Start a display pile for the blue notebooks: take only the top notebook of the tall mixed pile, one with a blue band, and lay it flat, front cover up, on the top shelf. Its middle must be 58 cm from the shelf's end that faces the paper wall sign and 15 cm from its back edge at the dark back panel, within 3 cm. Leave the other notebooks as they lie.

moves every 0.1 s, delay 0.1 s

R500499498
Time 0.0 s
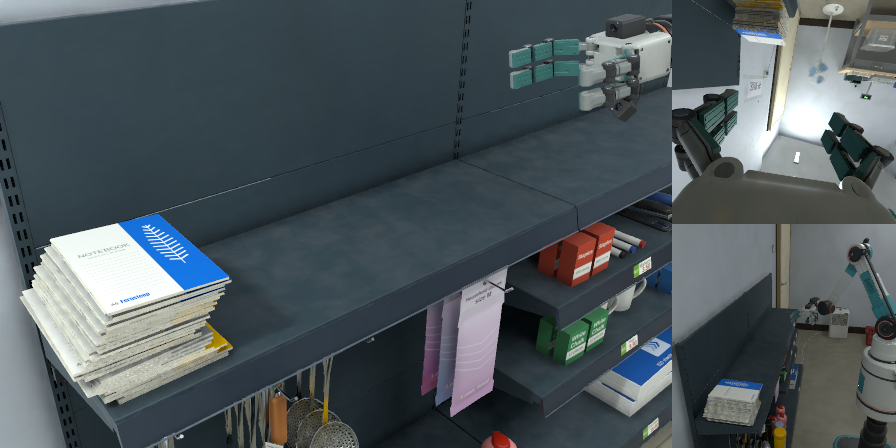C527 R562553455410514460540493408120e621459409

R495501496502499500500
R488506494506497500500
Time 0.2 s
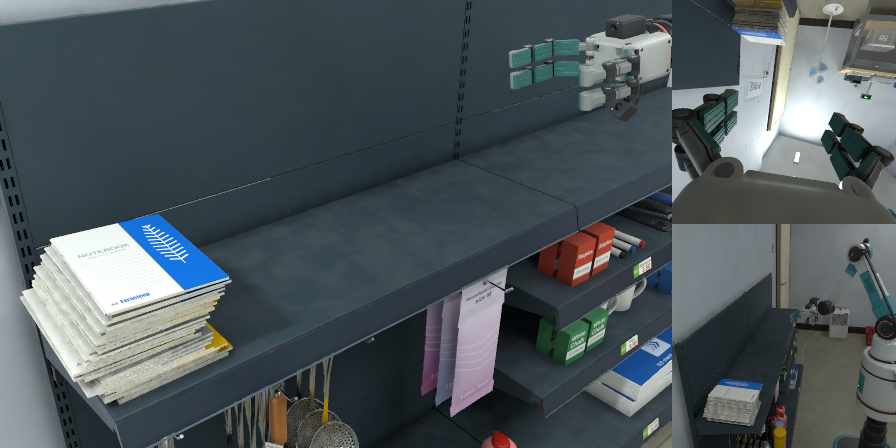C527 R561554454410515459540494409120e620459409

R478511491510496499500
R469516488513494498500
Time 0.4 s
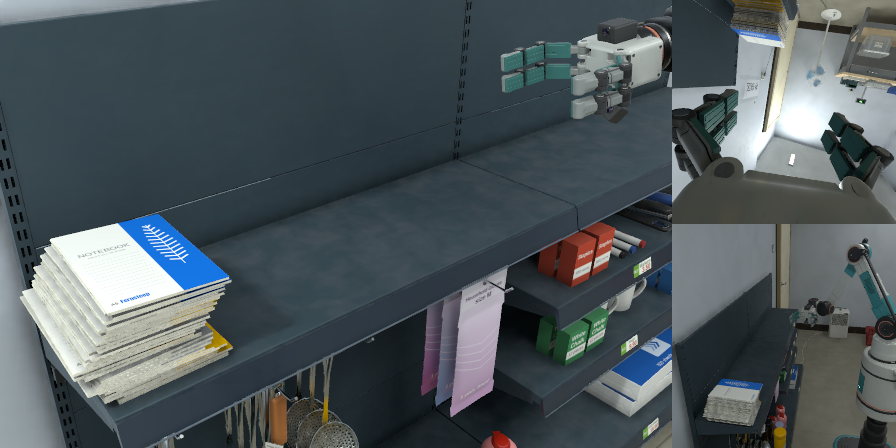C527 R558556453411517458542498409120e619460409

R463518487515493498500
R461518489516493498500
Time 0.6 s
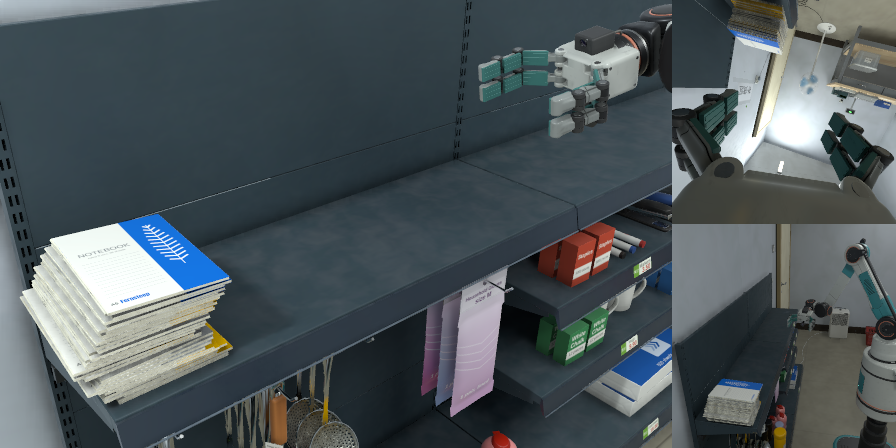C527 R550560450413522456547508412120e615460409

R460518490516493498500
R458518492516493498500
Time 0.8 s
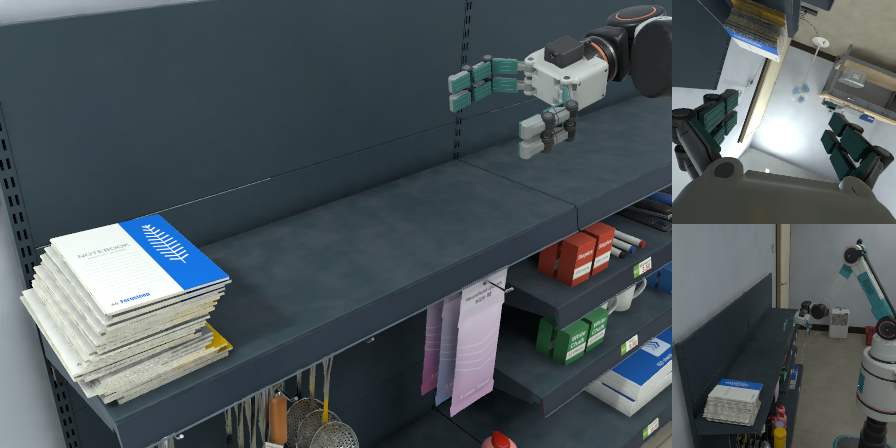C527 R539565447417530453553520418120e608461409

R456518494516494498500
R455518495516494499500
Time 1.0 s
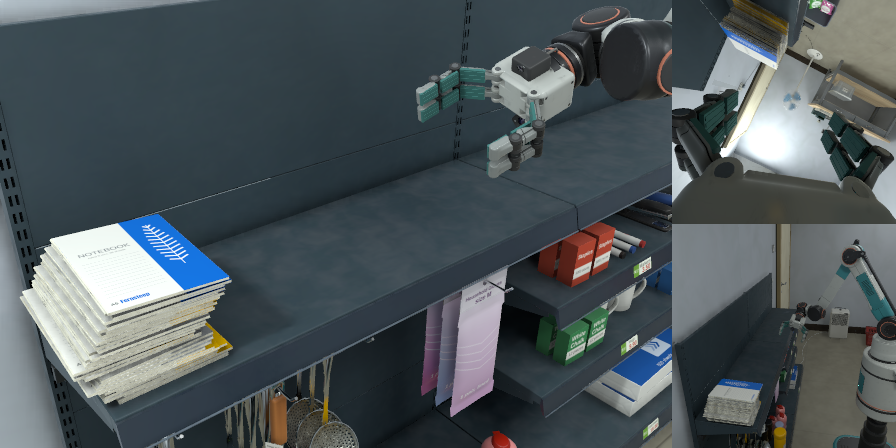C527 R529570446420537453558529424120e602461408

R455518495516493499500
R455518496516493498500
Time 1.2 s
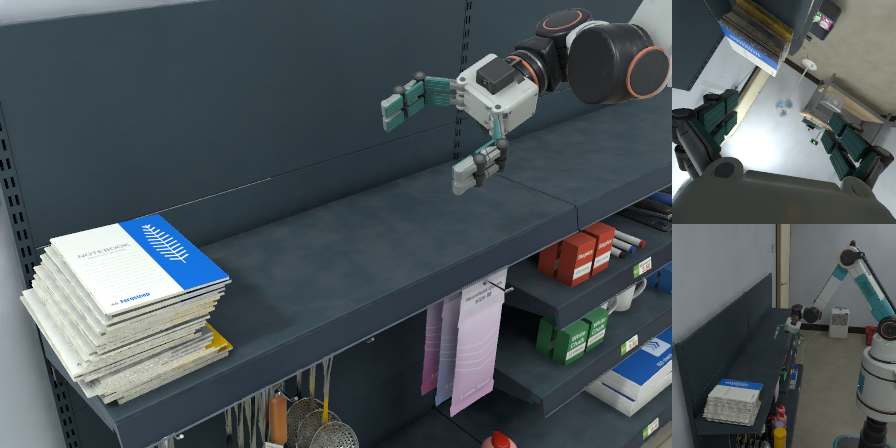C527 R521573445422541453561536429120e599462408

R455518498517494498500
R455518498517494498500
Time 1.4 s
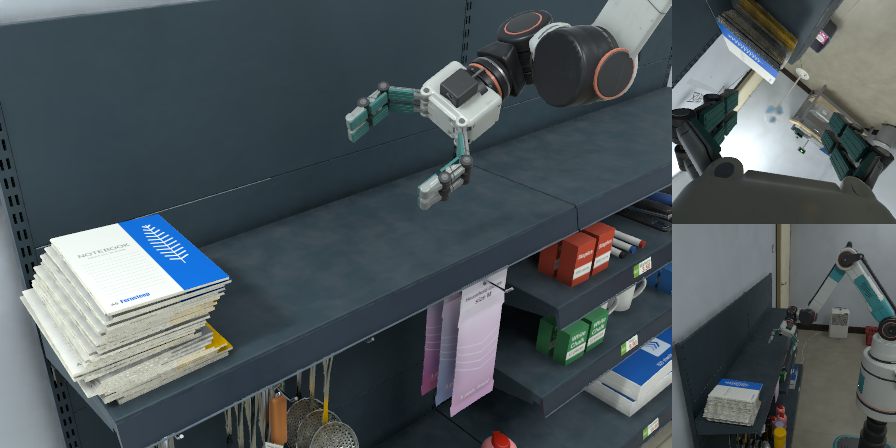C527 R511578444425547454565544438120e593463408

R455518498516494498500
R455518499516494499500
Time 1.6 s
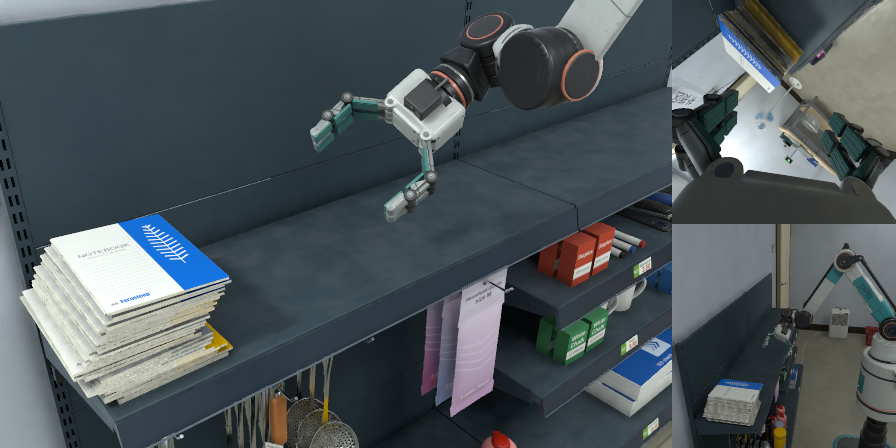C527 R501582443428554456569550448120e588465407

R456518500516494499500
R457518500516494499500
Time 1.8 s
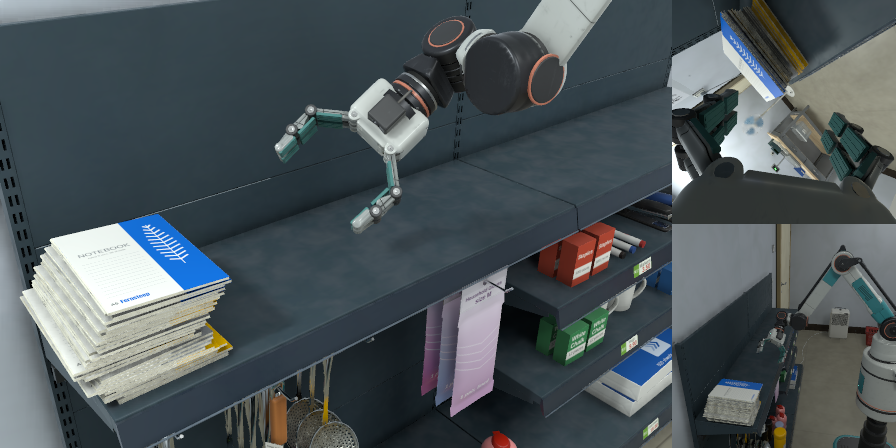C527 R490587443430559459572556458120e582467406

R459518499516494499500
R461519499516494498500
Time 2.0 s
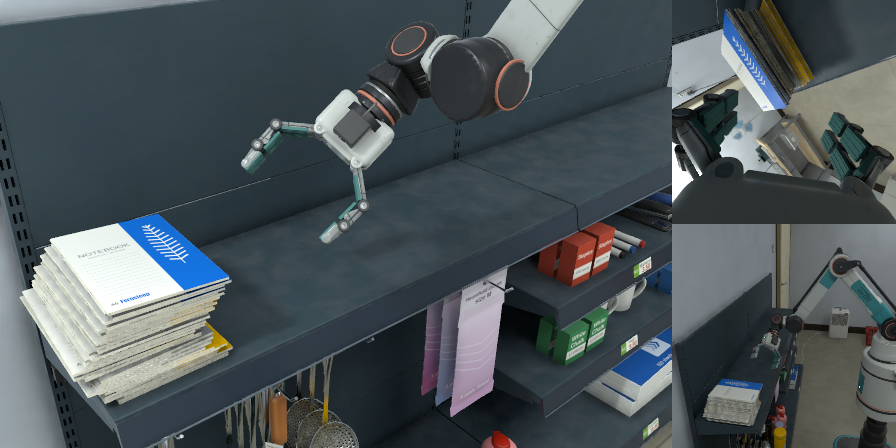C527 R481591442433564463574560469120e576470405

R462519499517493498500
R464519498516493499500
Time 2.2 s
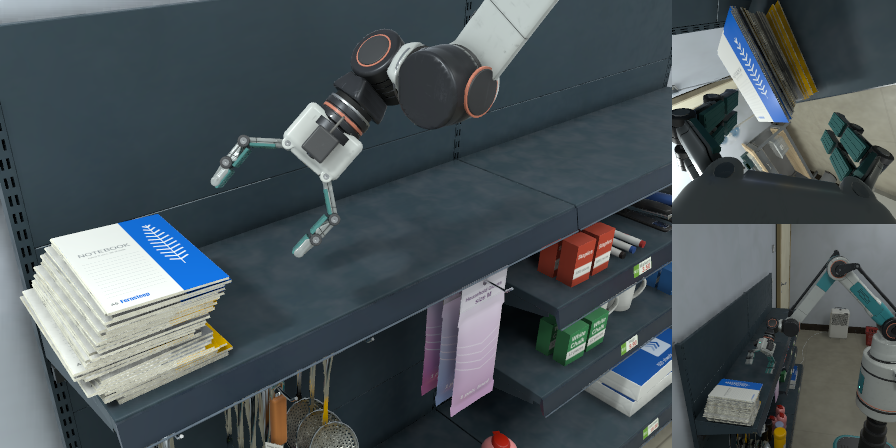C527 R472596442436569468576562481120e570472404

R467519497516494499500
R470520497516494499500
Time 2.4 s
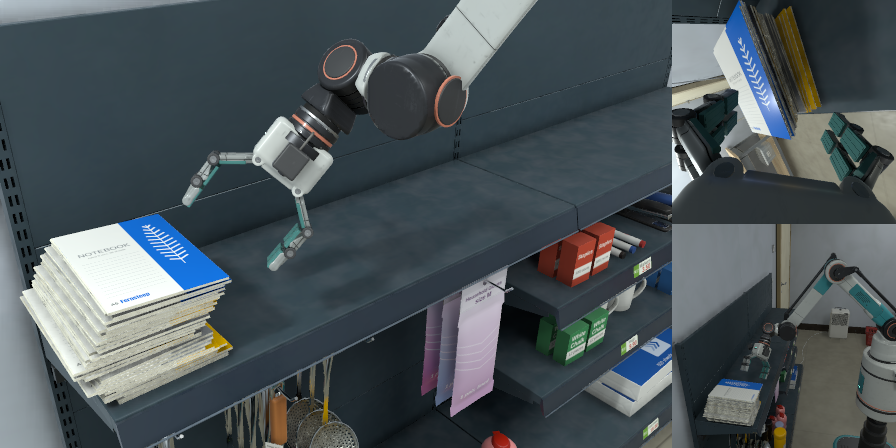C527 R463601441438573473577563493120e565476402

R476517497514495499500
R483513497511496499500
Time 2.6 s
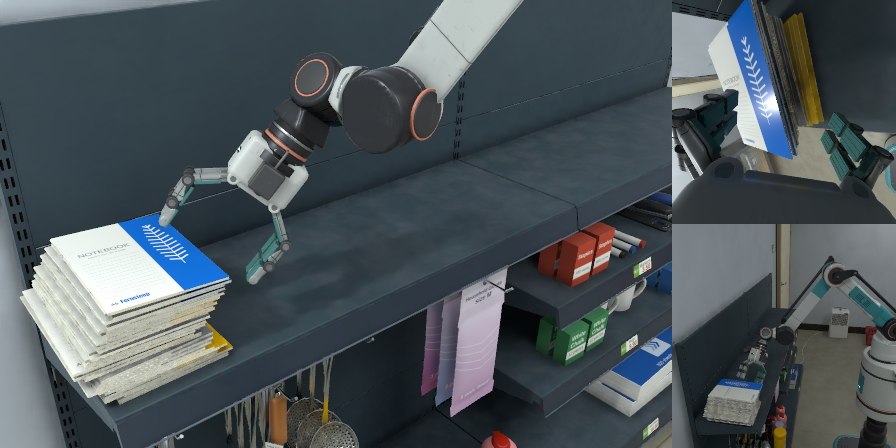C527 R455606439440577480578563507120e558480400

R489509498509497499500
R494505499506498500500
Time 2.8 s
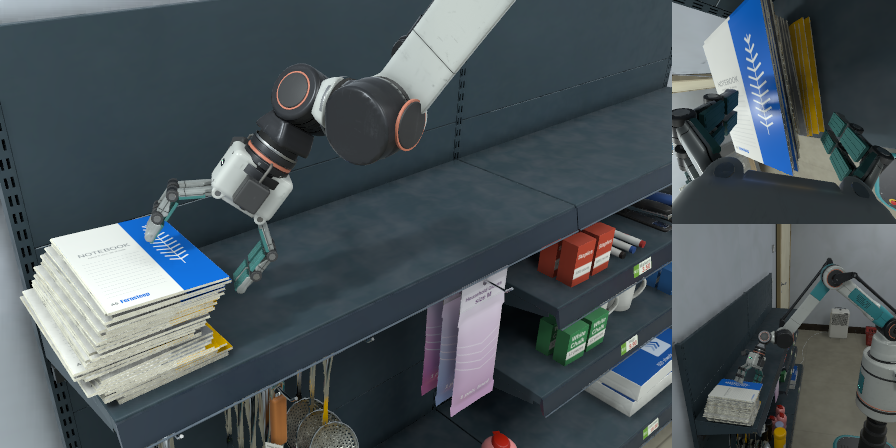C527 R453608439441578482578562512120e557481400

R497502499503499500500
hold
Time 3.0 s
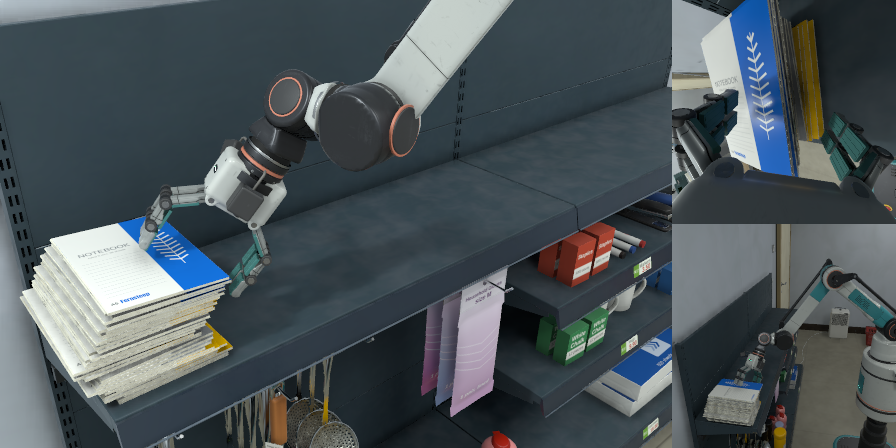C527 R452610439441579485578561516120e556482399

hold
hold
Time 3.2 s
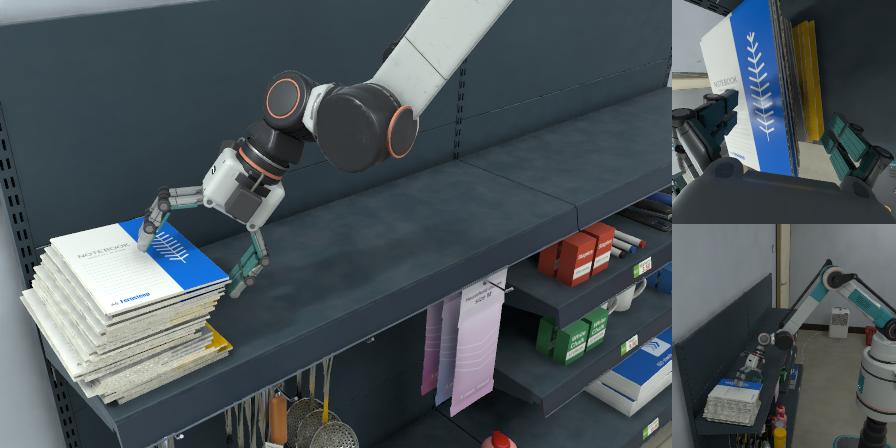C527 R451610439441579485578561516120e555482399

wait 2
R503497499
hold
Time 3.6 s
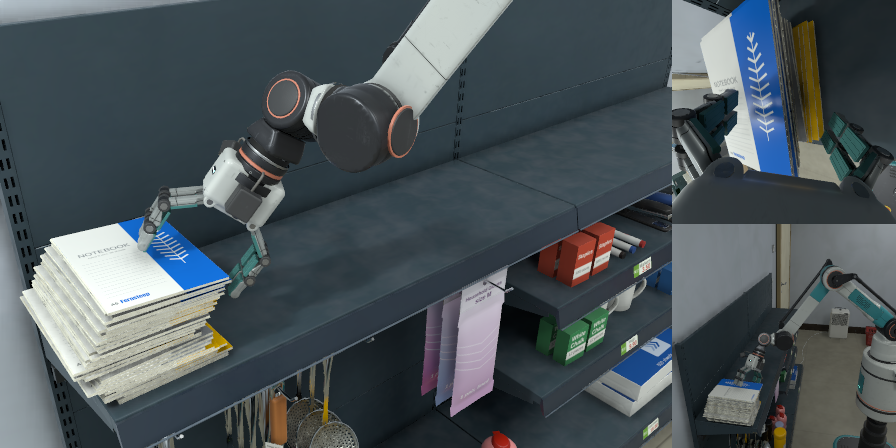C527 R451610439441579485578561516120e555482399

hold
hold
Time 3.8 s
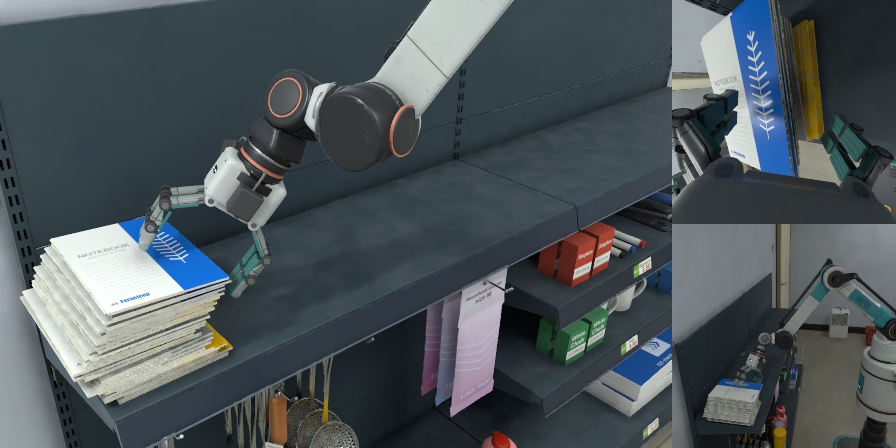C527 R452609438441579485578561516120e555481398

R501504501
R500510501
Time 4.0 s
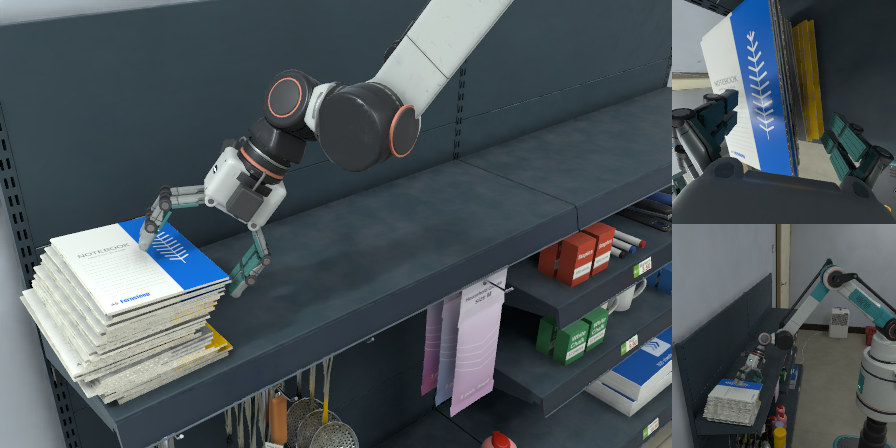C527 R452610438441579485578561516120e555481398

R501509501
R502504501
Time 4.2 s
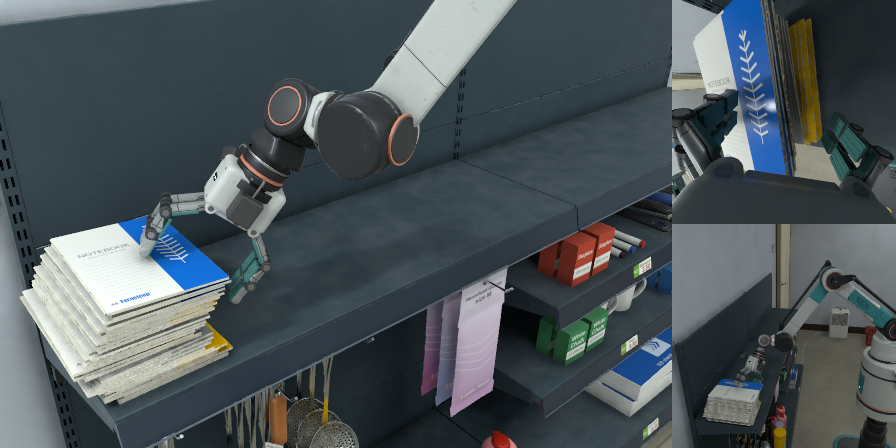C527 R451613439441579485578561516120e554483399

R506501503
R509500505
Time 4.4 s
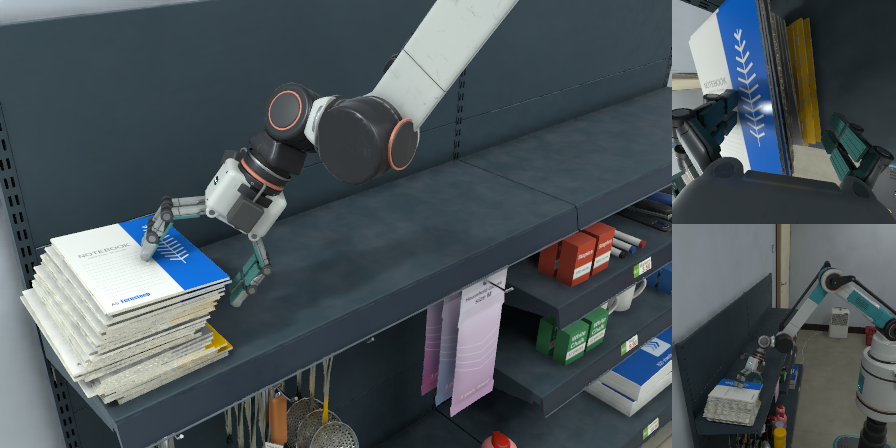C527 R452614439441579485578561516120e554484400

R513500508
R515500510
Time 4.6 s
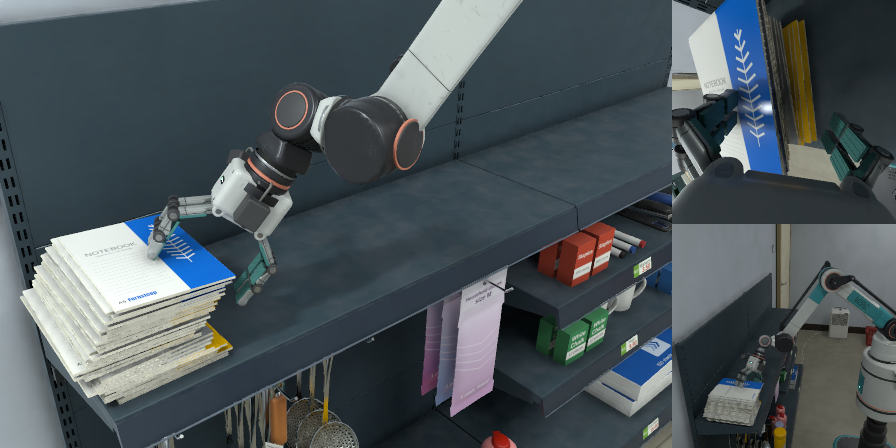C527 R455614441441579485577561516120e555484401

R515500510
R514500509
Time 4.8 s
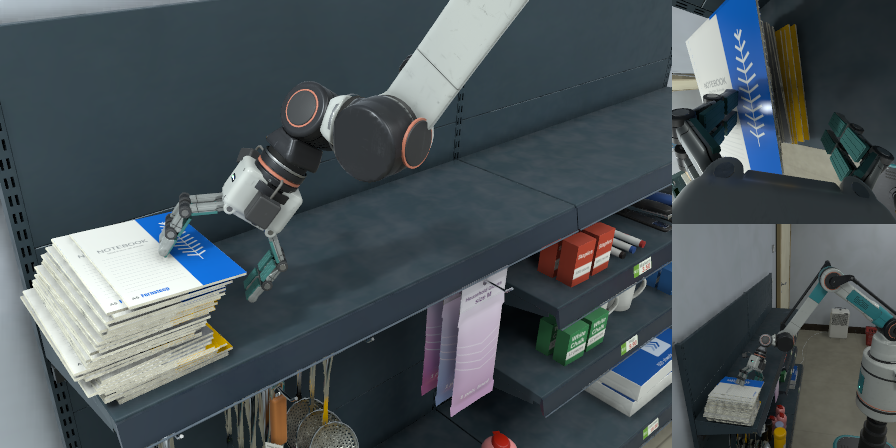C527 R457614443441579485577561516120e556484402

R511500506
R507498504500500500495
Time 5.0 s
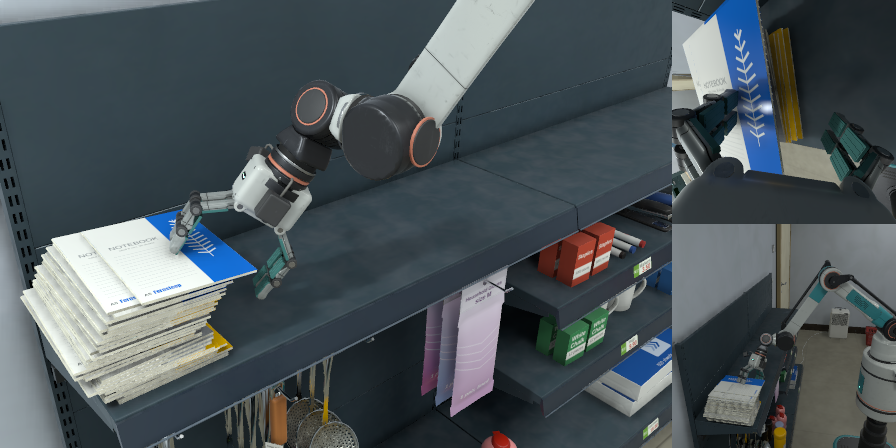C527 R460614445441579485577561516120e558484404

R504494503501500502500
R502489503501500505480
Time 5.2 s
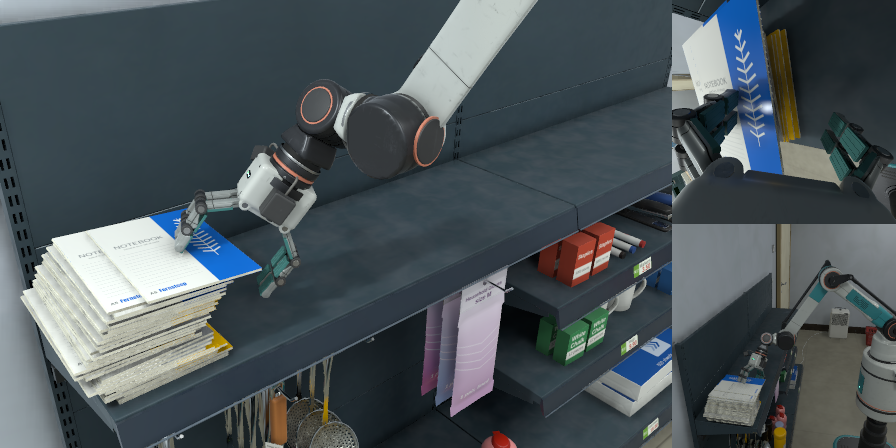C527 R461614446440579485577562516117e558484404

R501486504501500511500
R500485505501500515477
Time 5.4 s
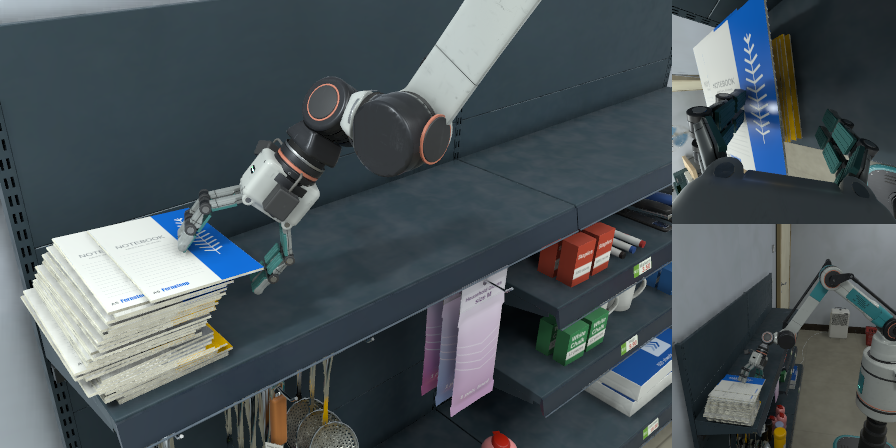C527 R461611447436575485573566516101e559483404

R499487506502500517500
R499490506502500517478
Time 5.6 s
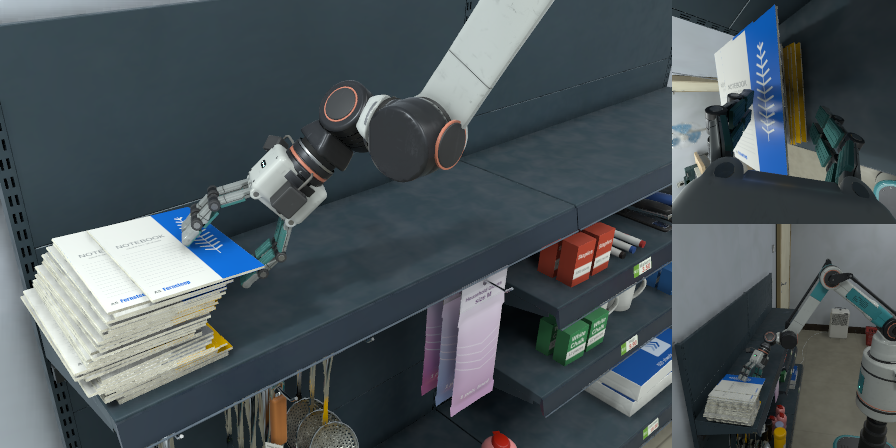C527 R460609448427567486565574517084e560483406

R500493505501500517500
R500494505501499517480
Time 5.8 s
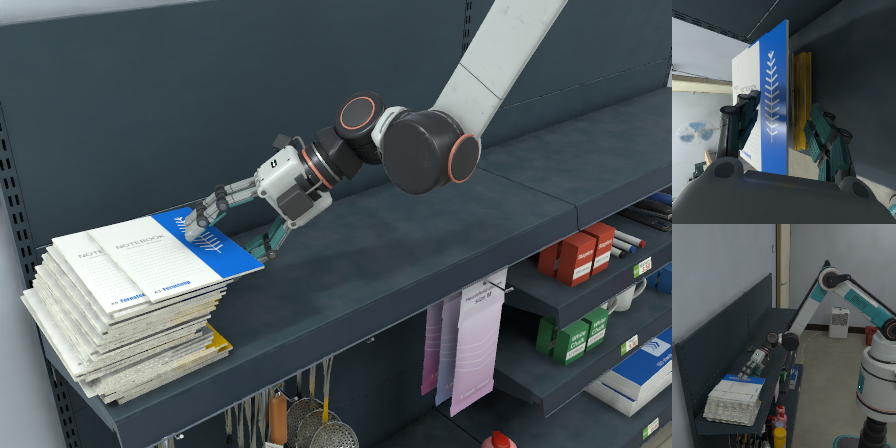C527 R460607449419557486554582518068e561484408

R500493505502499518500
R501492504502500517488
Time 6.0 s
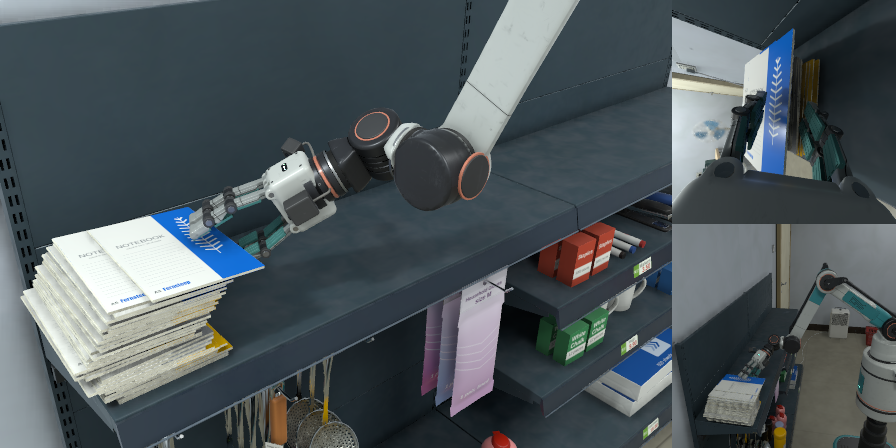C527 R459606450412546486543588519053e561488411

R502494503501500513500
R501496502501500509500
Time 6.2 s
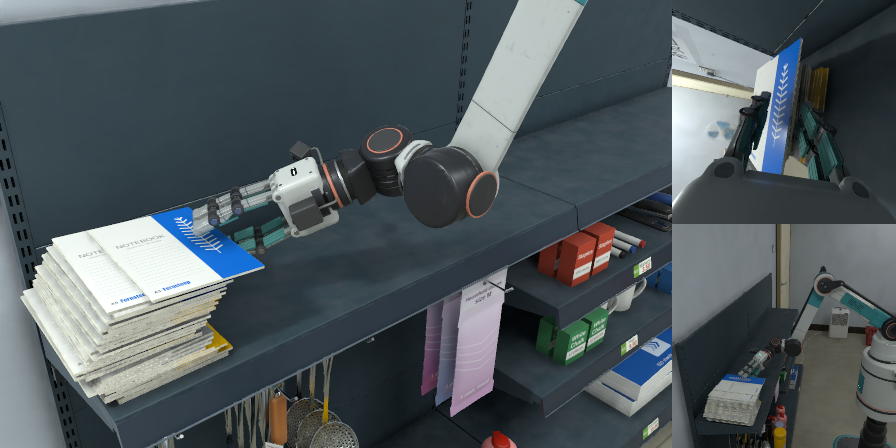C527 R459605451407535487532593520045e560492414

R501498501500500505500
hold
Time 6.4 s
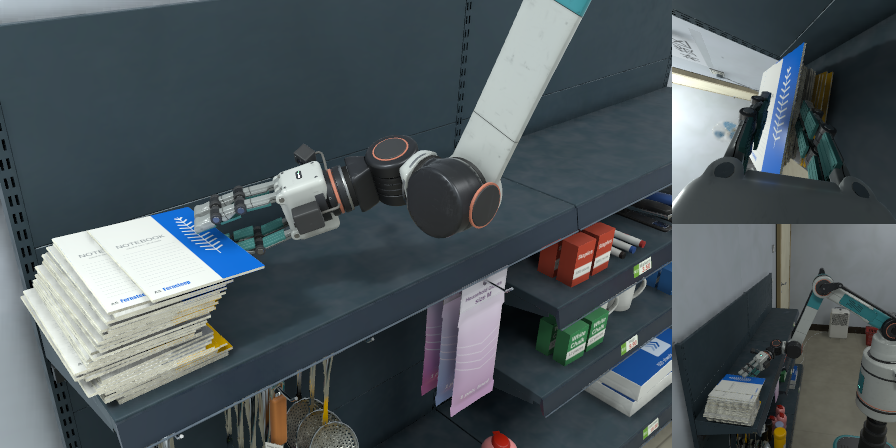C527 R459604452405530487527594520045e560495416

hold
hold
R501499501500499501477
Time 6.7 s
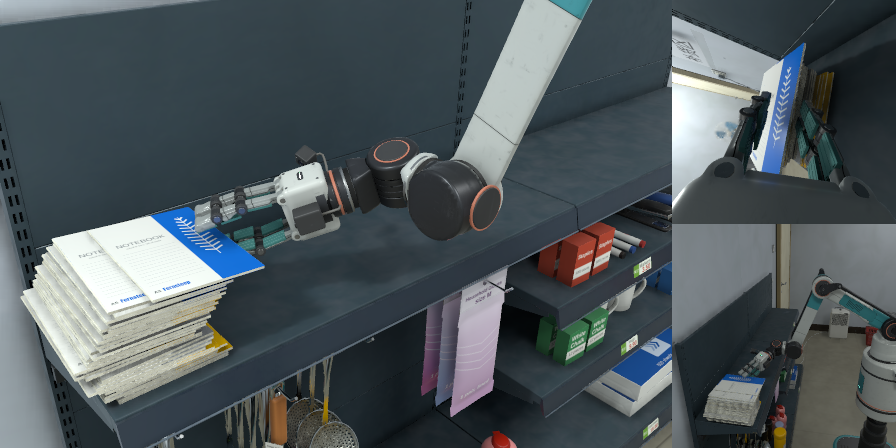C527 R459604452405529487526595519045e560495416

R502498502500498501469
R503496501
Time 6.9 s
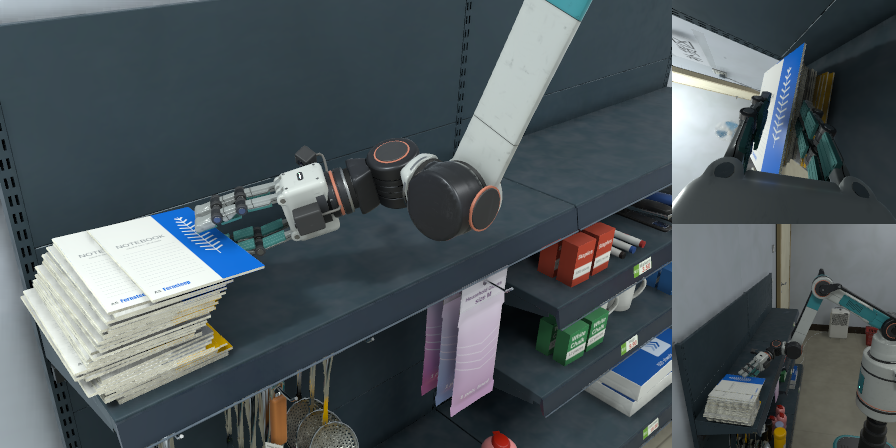C527 R459604452405528485525595520030e560496417

R502493500500500500470
R501488500
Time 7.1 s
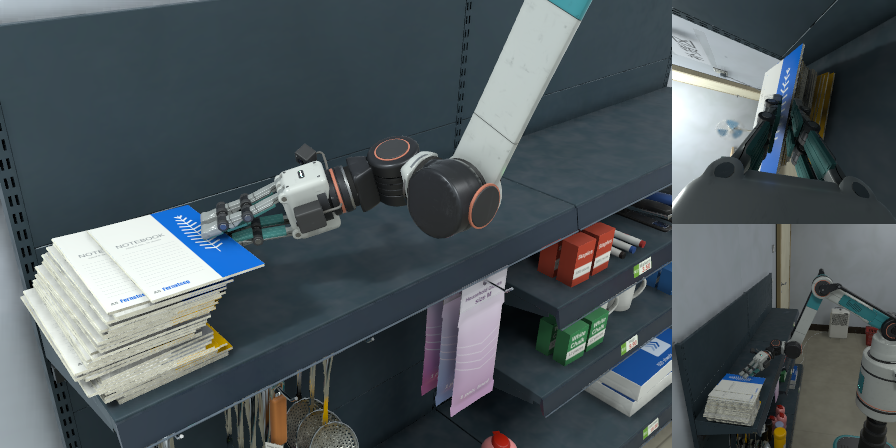C527 R460603452405528485525595519012e560495417

R501484500
R500481499
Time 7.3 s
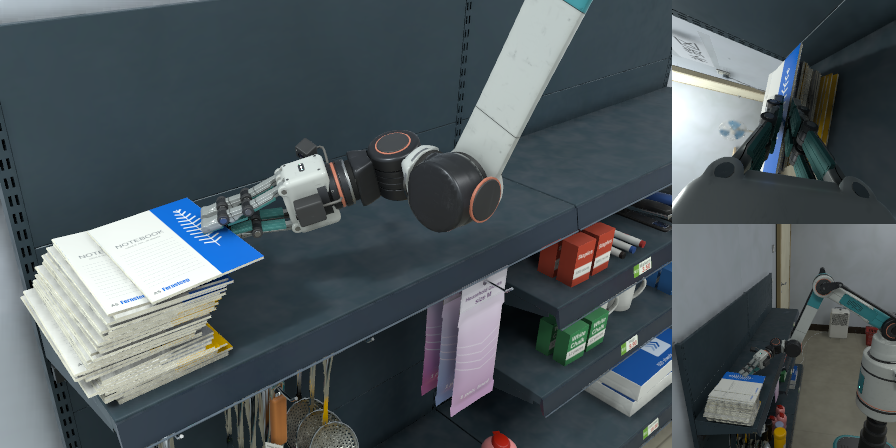C527 R460600452405527485525595518008e561493416

R498479498
R498478498
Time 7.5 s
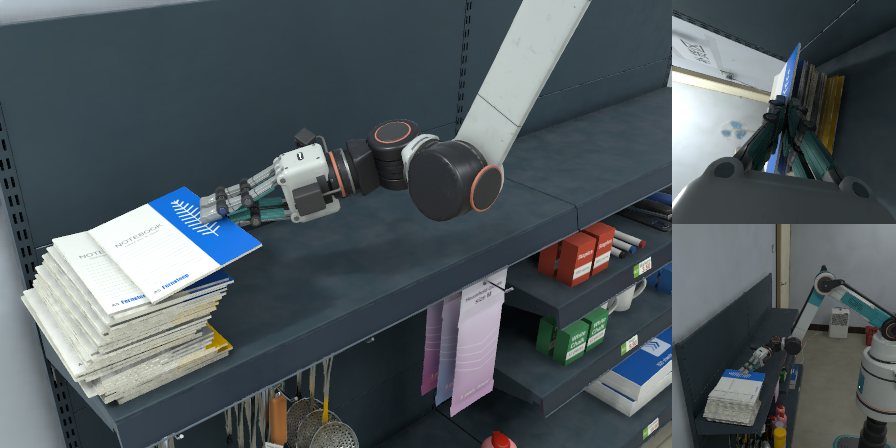C527 R459596452405527485524595518005e562491415

R499478499
R503478500
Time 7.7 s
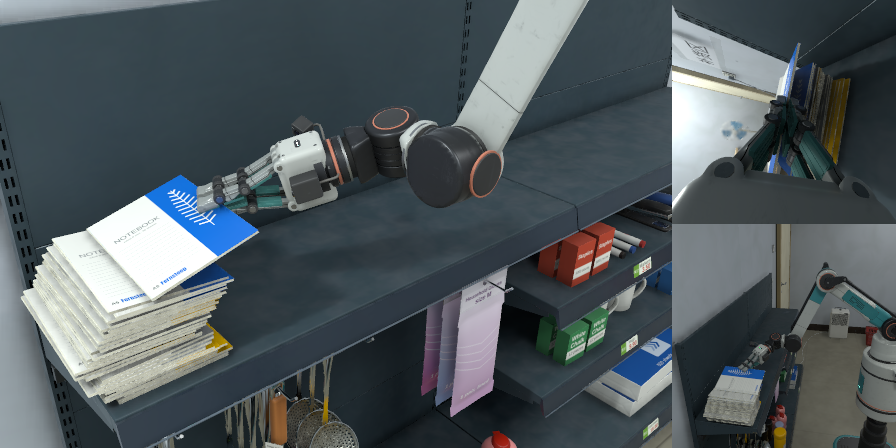C527 R458592452405528485525595519003e563487413

R506480502
R505487503
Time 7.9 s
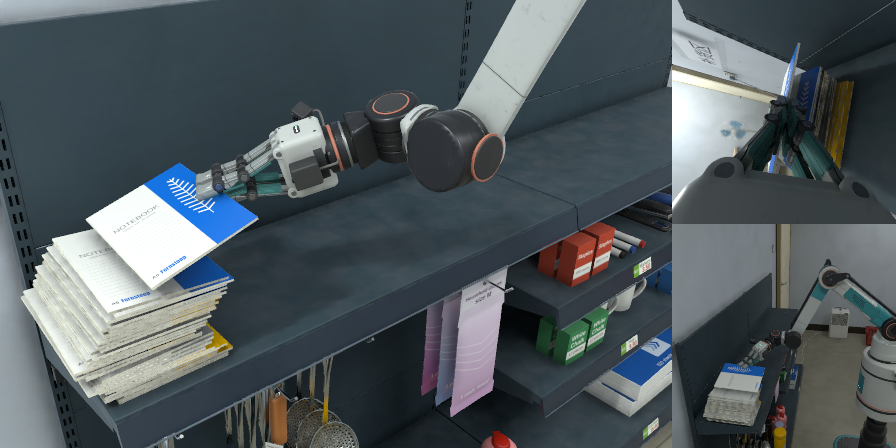C527 R459588452405529485526594520003e565483411

hold
hold
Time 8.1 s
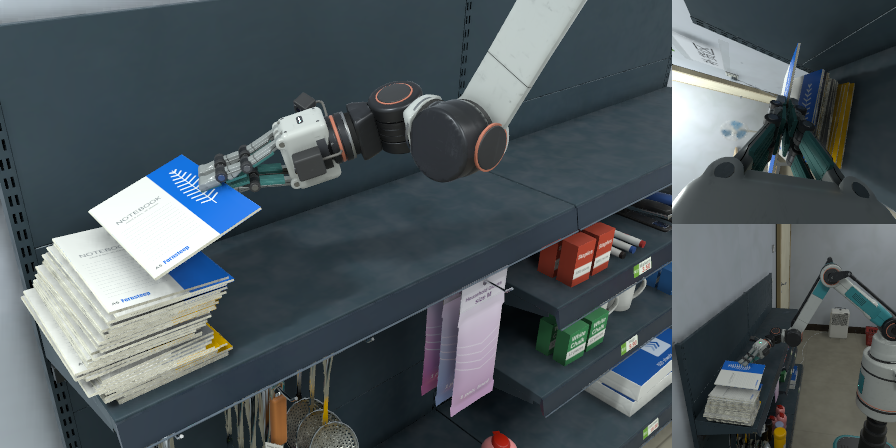C527 R460586452405529485526595520003e566481410

hold
R511497507
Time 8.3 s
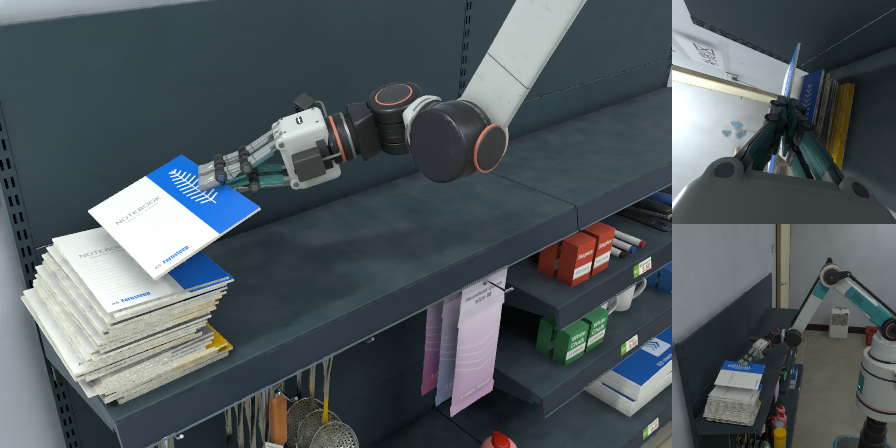C527 R460586452405529485525595520003e566482410

R521497517
R530498526
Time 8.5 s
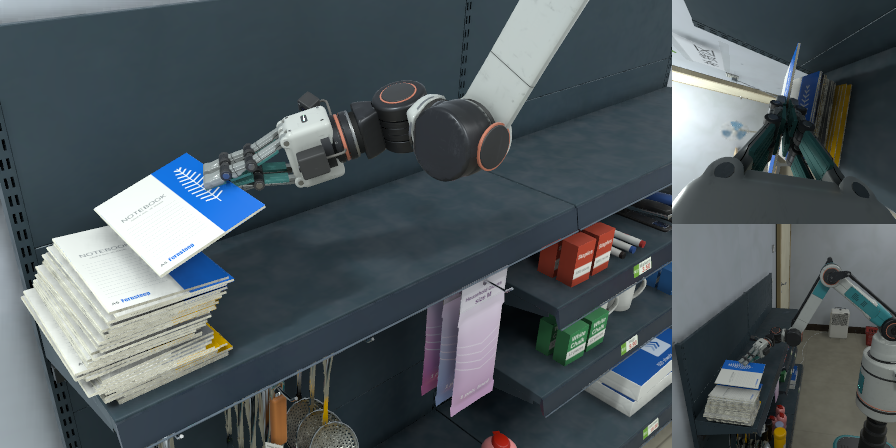C527 R462586455405529486526595520003e567481411

R535499532
R538500534
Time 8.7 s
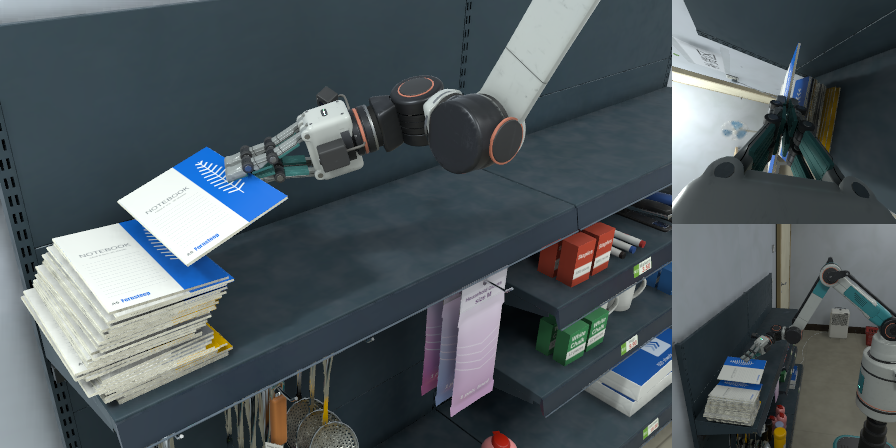C527 R469586462405529485525595520003e570482414

R538501534
R538503534
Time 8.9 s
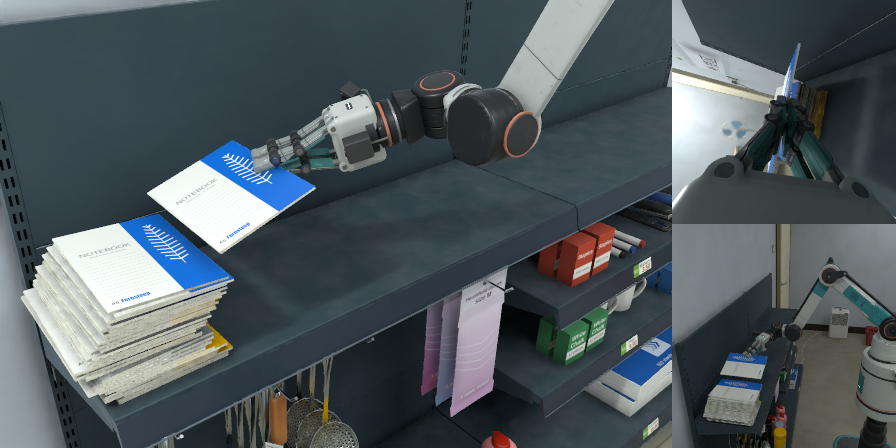C527 R477586470405529485525595520003e575482418

R538505534501500500500
R537507533
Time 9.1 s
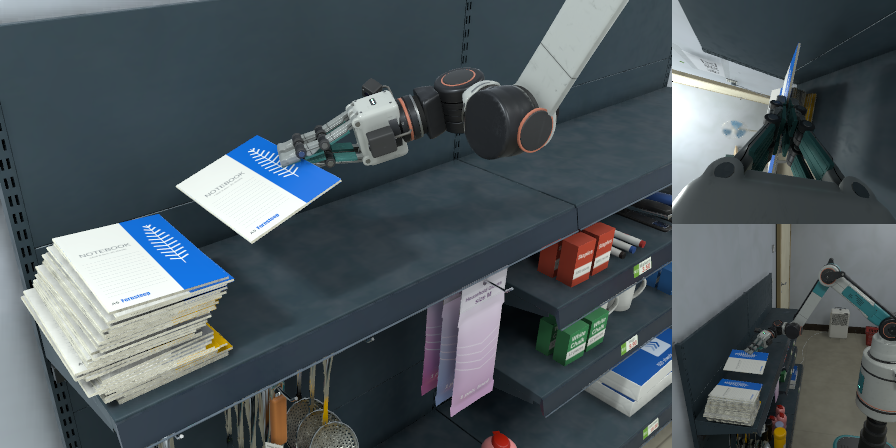C527 R487588480405529485525595521003e582485424

R537508533500499499500
R536509533
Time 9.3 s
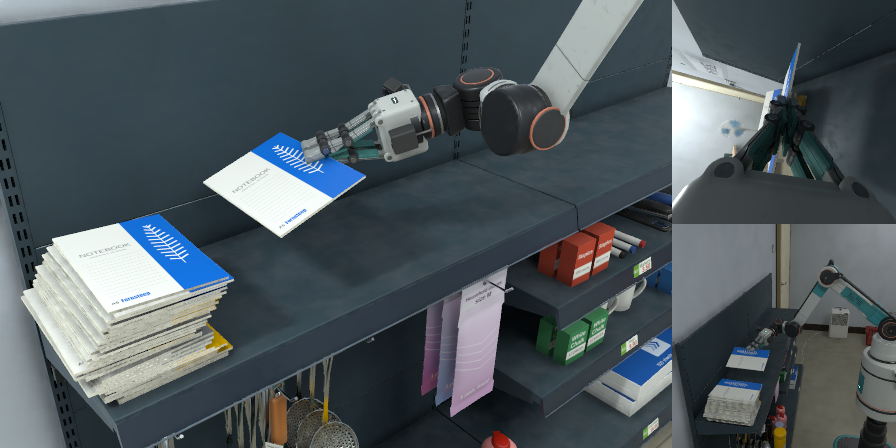C527 R495590487406529485526594521003e586488429

R536511532501500499500
R536514531501500499500
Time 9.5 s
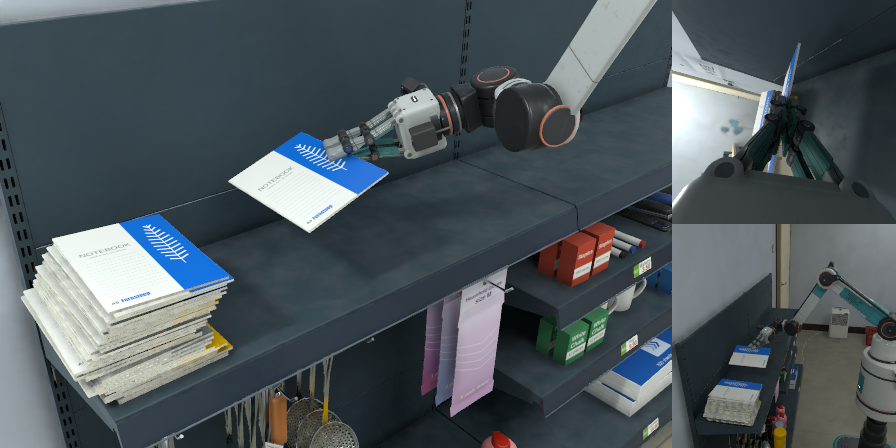C527 R503593495406530485526594521003e590492433

R536515531501500499500
R534517531501500499500
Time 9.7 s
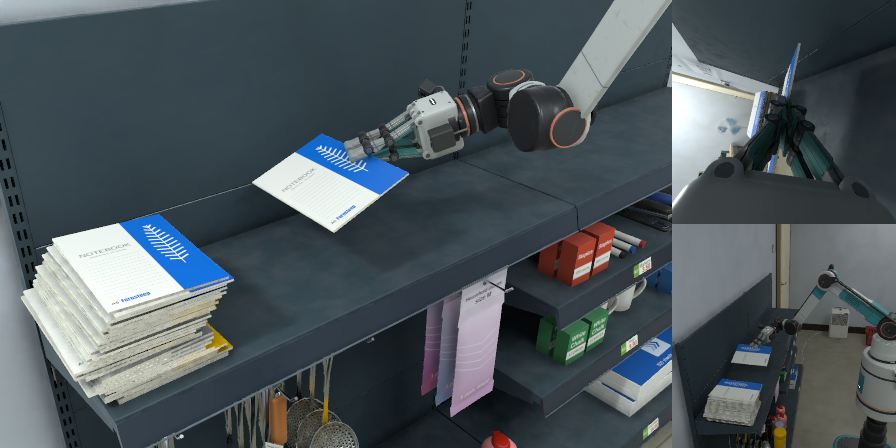C527 R511596503406531485527594522003e594496437

R533519530501500499500
R533522529501500499500
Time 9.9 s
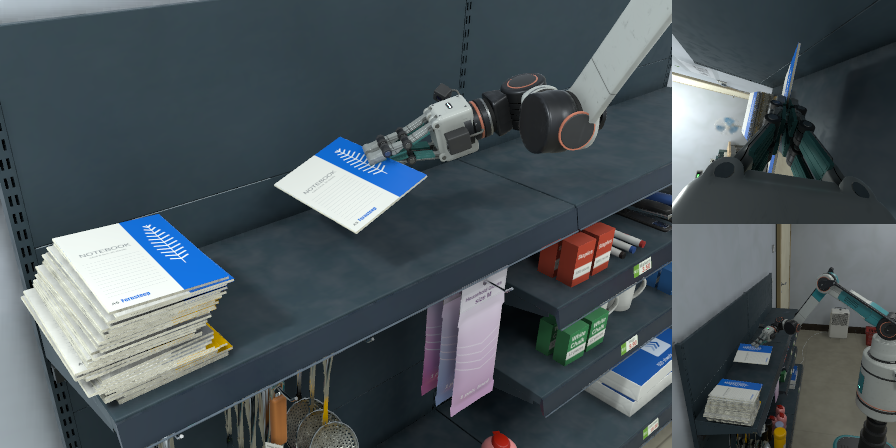C527 R517600508406531484528593523003e596499439

R532524529501499498500
R530527527
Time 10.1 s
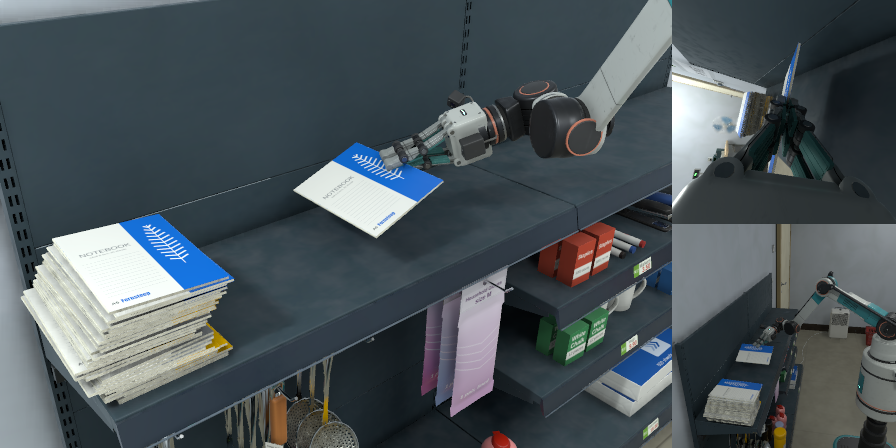C527 R526607517407533484528593524003e602509445

R527530524
R521527518
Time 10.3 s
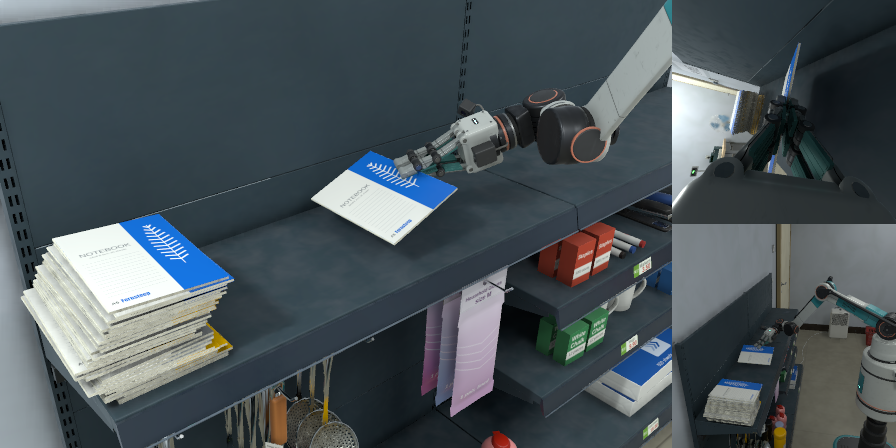C527 R530612522407533483529593524003e604513446

R514521511
R508514506
